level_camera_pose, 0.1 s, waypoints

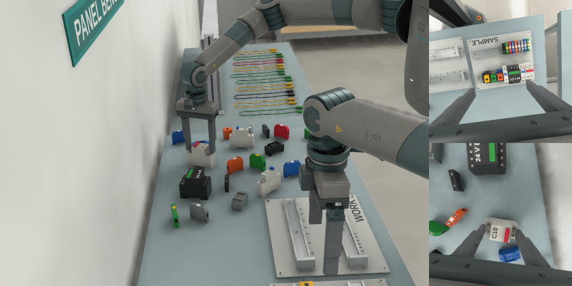R -94 768 1409, 0 100 0, -92 0 39, 76. L 162 587 694, 0 100 0, 0 0 -100, 128. Base. Camera 834, -3 47 88, 100 6 0
R477692602500600500408500539076 L541647423500600500500500400128 B500500500

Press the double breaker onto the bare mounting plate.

R477692602500600499408500539036 L541647423500600500501500400128
